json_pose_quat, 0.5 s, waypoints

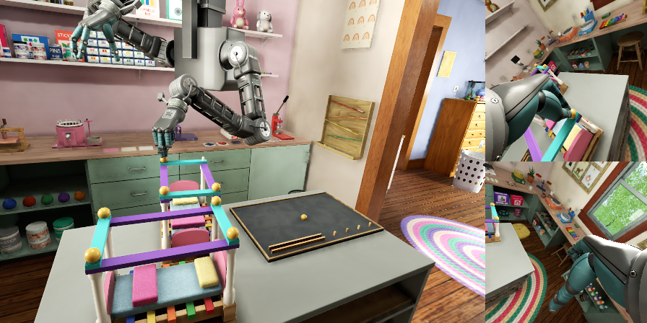R 545 50 517, 0 0 -100, 100 0 0, 96, tips 15 -12 123, 21 106 124, 4 106 125, -13 107 122. L 506 288 247, 3 0 -100, -94 -35 -3, 0, tips 14 -42 125, 16 -53 126, 6 -44 67, -10 -41 60. Base. Camera 1006 909 507, -79 -51 -34, -56 82 6
{"right": {"position": [0.545, 0.050, 0.517], "rotation": [0.000, 0.707, 0.707, 0.001], "gripper": 0.096, "thumb": [0.015, -0.012, 0.123], "index": [0.021, 0.106, 0.124], "middle": [0.004, 0.106, 0.125], "ring": [-0.013, 0.107, 0.122]}, "left": {"position": [0.506, 0.288, 0.247], "rotation": [0.011, -0.822, 0.570, -0.012], "gripper": 0.000, "thumb": [0.014, -0.042, 0.125], "index": [0.016, -0.053, 0.126], "middle": [0.006, -0.044, 0.067], "ring": [-0.010, -0.041, 0.060]}, "base": [0.000, 0.000, 0.000]}

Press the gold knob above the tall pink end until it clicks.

{"right": {"position": [0.544, 0.049, 0.517], "rotation": [0.000, 0.707, 0.707, 0.000]}, "left": {"position": [0.504, 0.288, 0.241], "rotation": [0.003, -0.822, 0.569, 0.000], "thumb": [0.016, -0.050, 0.122], "index": [0.018, -0.044, 0.123]}}
